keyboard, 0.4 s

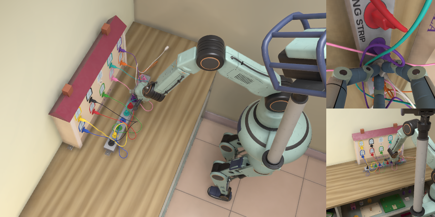R -56 1572 983, -34 80 49, -44 -60 67, 8, tips 0 -10 143, 12 3 144, -13 4 144. Base. Camera 2420, 4 87 49, 100 -4 0

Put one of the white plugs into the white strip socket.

> d1 r5 s2 z20 thumb 0 -3 1 index 4 3 1 middle -4 2 1
